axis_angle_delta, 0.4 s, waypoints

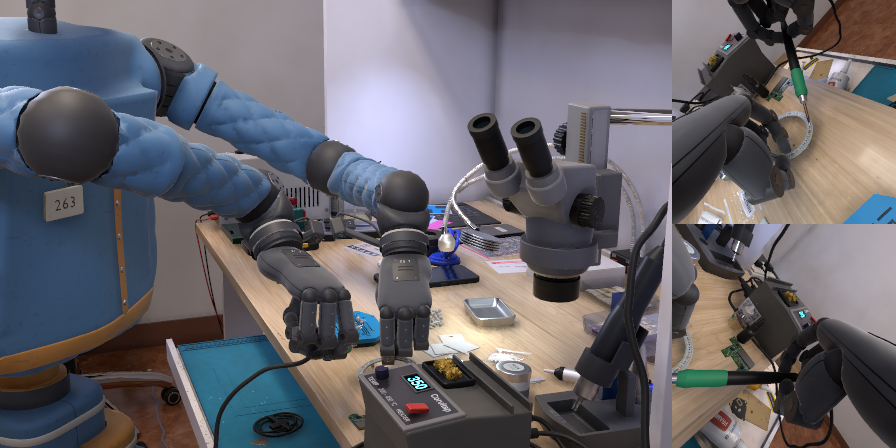R 570 -93 69, 12 -25 -96, 90 -38 22, 0, tips 16 35 106, 25 54 108, 6 44 69, -12 33 68. L 595 64 15, 0 0 -100, -47 88 0, 0, tips 17 -35 108, 24 -52 110, 6 -44 70, -13 -41 62. Camera 1034 -947 483, -44 86 -25, 89 46 -1

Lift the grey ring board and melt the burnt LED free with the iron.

right position: 1.2 1.4 -0.7; rotation: -0.40 -0.91 -0.09 0.1; thumb: 0.4 1.5 -0.7; index: -0.1 -1.4 -0.9; middle: 0.0 0.0 0.0; ring: 0.0 0.0 0.0
left position: 0.0 0.0 0.0; rotation: -0.54 -0.84 0.06 0.1; thumb: 0.3 -0.4 -0.2; index: 0.0 0.4 -0.3; middle: 0.0 0.0 0.0; ring: 0.0 0.0 -0.1
